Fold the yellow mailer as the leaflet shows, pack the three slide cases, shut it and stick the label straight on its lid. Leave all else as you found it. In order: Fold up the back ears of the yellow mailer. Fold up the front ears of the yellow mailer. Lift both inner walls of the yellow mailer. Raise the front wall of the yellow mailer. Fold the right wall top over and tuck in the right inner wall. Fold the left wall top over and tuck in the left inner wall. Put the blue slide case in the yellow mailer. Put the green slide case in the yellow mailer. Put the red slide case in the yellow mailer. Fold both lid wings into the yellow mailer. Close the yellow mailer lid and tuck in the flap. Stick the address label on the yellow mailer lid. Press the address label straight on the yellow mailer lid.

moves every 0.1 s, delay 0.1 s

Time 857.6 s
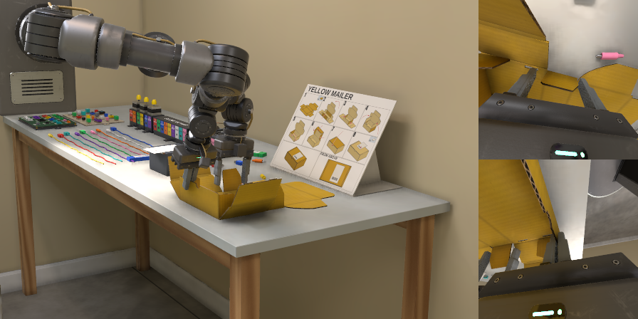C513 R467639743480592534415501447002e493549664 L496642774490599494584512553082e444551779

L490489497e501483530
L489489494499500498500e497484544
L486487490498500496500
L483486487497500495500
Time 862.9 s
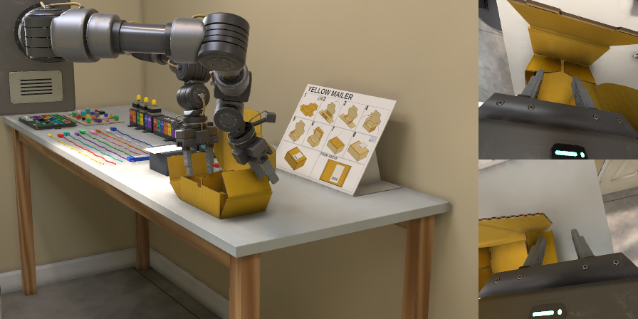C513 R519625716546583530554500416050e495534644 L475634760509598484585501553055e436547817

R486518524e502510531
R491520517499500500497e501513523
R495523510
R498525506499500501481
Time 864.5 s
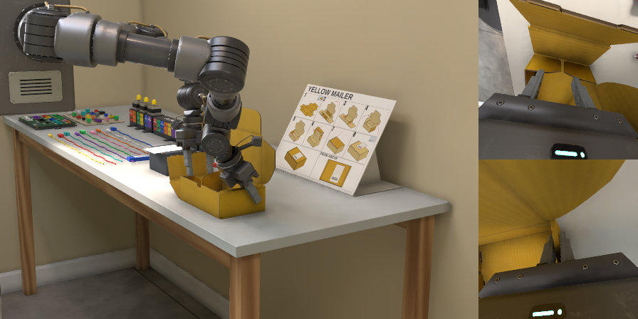C513 R514642724547583530554500416009e494546653 L475634760509598485585501553055e436547817

hold
hold
R501508500498500501496
R501508500498500501509
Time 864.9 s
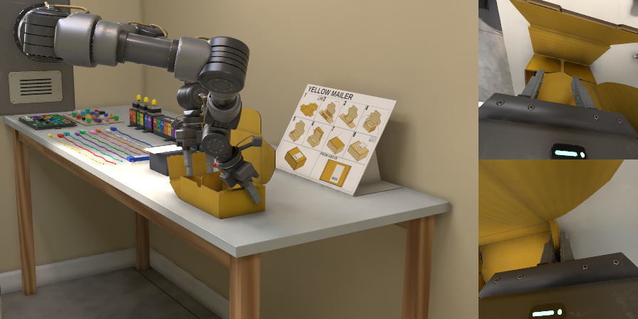C513 R514642724547583530554500416008e494546653 L475634760509598485585501553055e436547817

R501508501498500501490
hold
R501510501499501501497
R501514501
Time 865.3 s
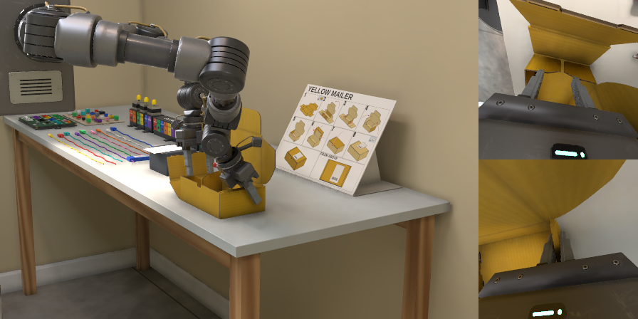C513 R514643724547583529554499416008e494546653 L475634760508598485585501553055e436547817

R501519501
R501524501
R501528501 L500502503502501499528
R500530501498500501500 L497486505504503498500
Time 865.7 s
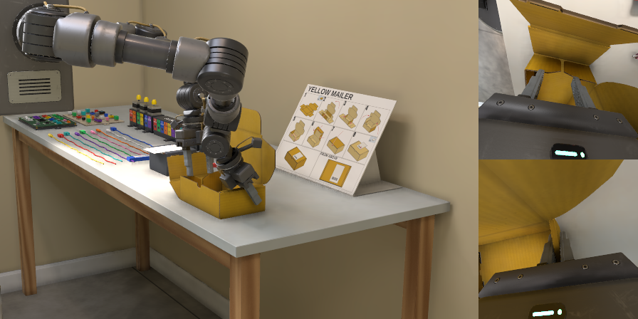C513 R514644724548582530554499416009e494548653 L475634760509598485585500553054e436547817

R500530501 L492470510508509496497e501470507
R500530501 L489461519513519494497e503449505
R504503501500500501500 L506508500498498501497e500505499
L514526491492489505497
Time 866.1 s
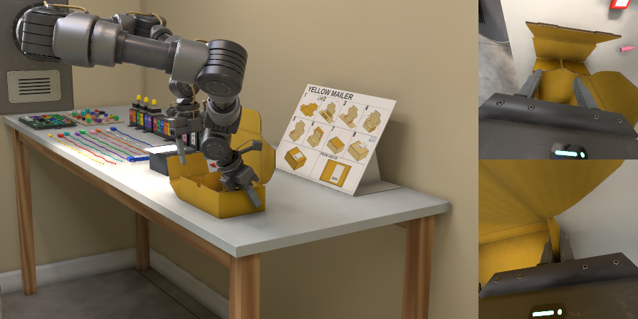C513 R514645724546584529554500416009e494548654 L470622764515599495592488538051e436537819

R508502503
L503498500500500500497
R499502498 L496500498500500500497
R498499499500500500500 L498500498500500500497
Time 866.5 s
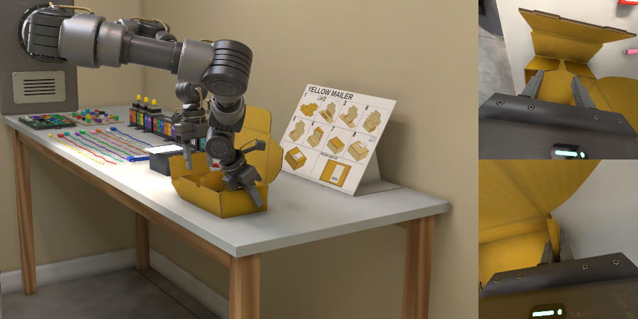C513 R515645725545584529554500416009e494547654 L474630762510599488587497549063e436543818

L501501500500500500497
L502502501500500500497
hold
hold
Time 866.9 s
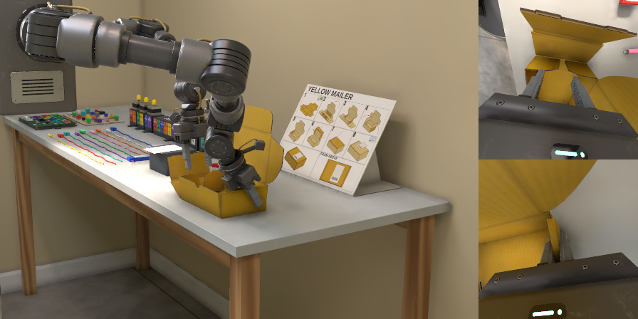C513 R515645724545585529554500416008e494547654 L474630761510599488587497549050e436543818

hold
hold
R501500501
L500501501500499500521
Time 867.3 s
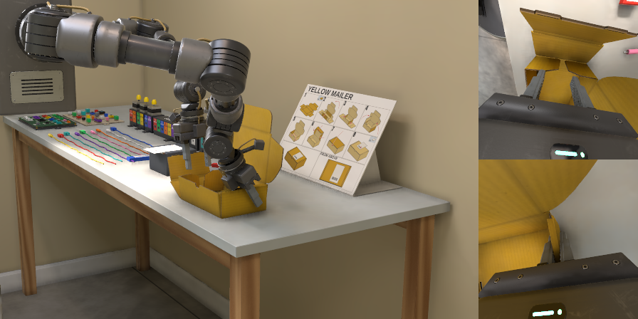C513 R515645724545584529554500416008e494547654 L474630761511599488587497549050e436543818

L502503501498496501500
L504506502497494501500
L503509502497495501500
R500500500500500500505 L501510501
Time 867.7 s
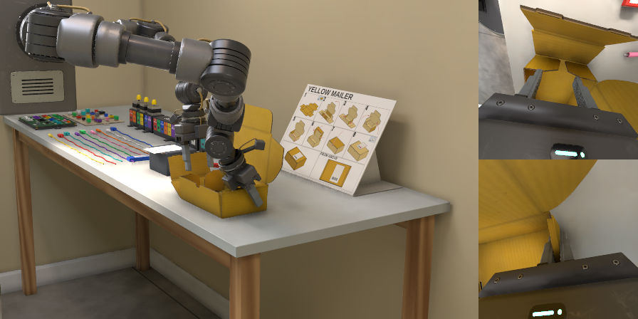C513 R515645724545584529554500416008e494547654 L475631762510599486584499554071e435545819

R499501500500500499500 L500511500
R499502500500500497500 L500510499
L500510499
R499505499 L500511499501500500483
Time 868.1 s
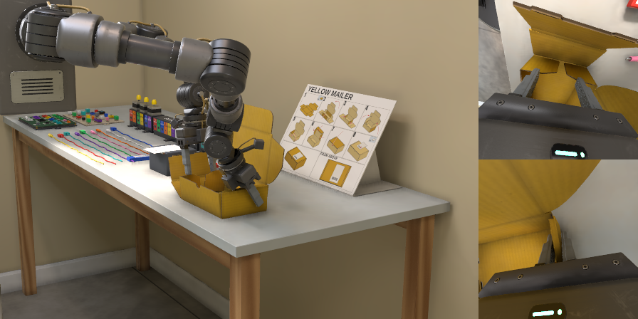C513 R515644725547583529554498416014e494547654 L475633762510598485584500555071e435547819

L500512498
R500505499 L501512498
R500505499 L501509499
R500505499500500499496
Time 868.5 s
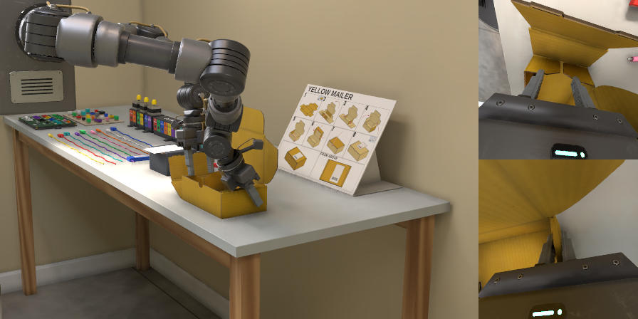C513 R515645725547584528554498416014e494547654 L475634762510598485584500555054e435547818

R500506499
R500506499500500499496
R500507500
R499507501
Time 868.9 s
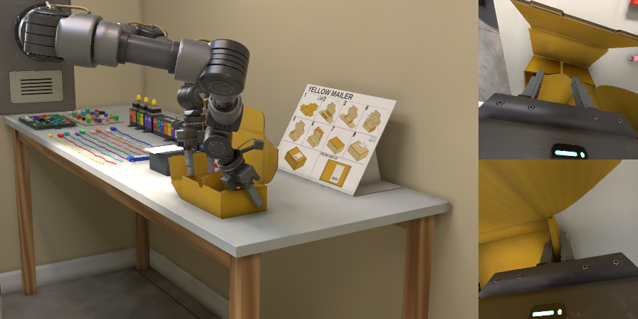C513 R515645724547584528553498415010e494547655 L475634762510598485584500555054e435547818

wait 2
R499510500501500499500
R498513499
R498516499
R498518499
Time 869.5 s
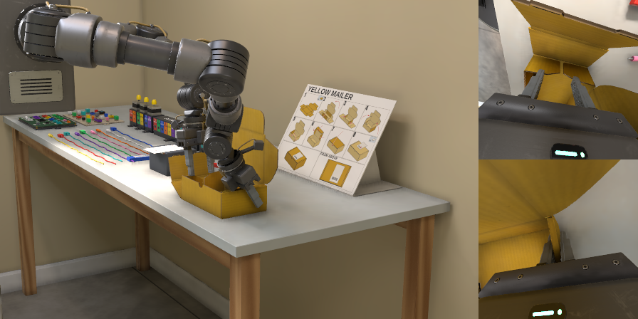C513 R515645724546584528553499415010e494548655 L475634762510598485584500555054e435547818

R498519499
R499519499
R499519500
hold
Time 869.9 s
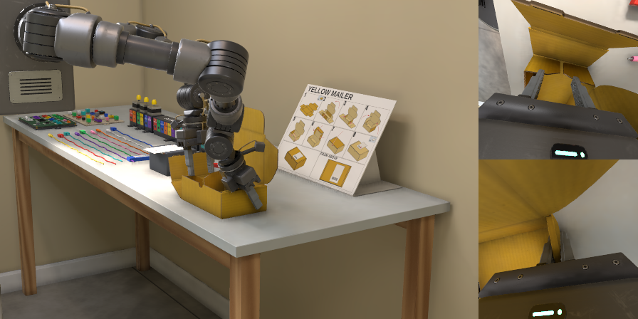C513 R514646724544586526553499415010e494548655 L475634762510598485583500555054e435547818

hold
hold
R500519500
R500521500
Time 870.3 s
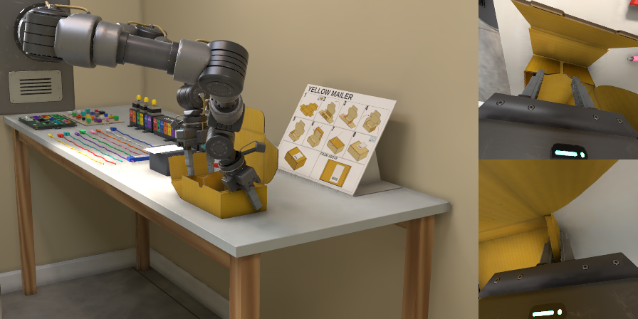C513 R514647724543586526553499415010e494548655 L475634762510598485583500555054e435547818

R500522500
R500523500
hold
hold
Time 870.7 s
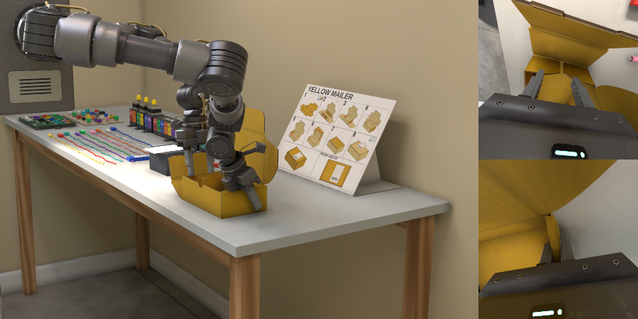C513 R514647724542587525553499415010e494548656 L475634762511598485583499555054e435547818

R501522501
hold
hold
R501512501
R501504501504500491497
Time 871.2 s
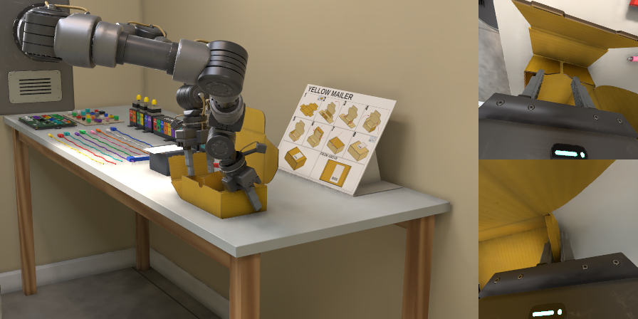C513 R514647724542587525553499415010e494548656 L475634762510598485583500555054e435547818

R501499501504500491505
R501497501
R501497502
hold
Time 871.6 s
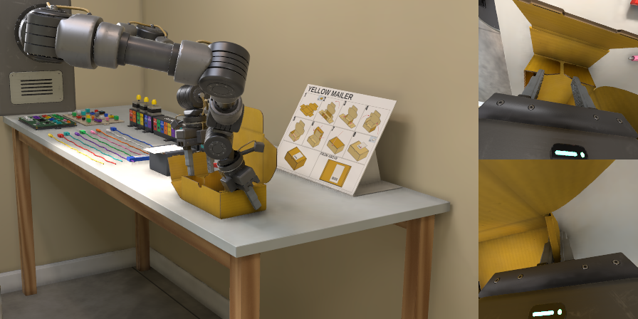C513 R514646723545585526552499415009e494548654 L475634761510598485584500555054e435547818

R502501503502498495500
R502502503
R502506503
R502509503
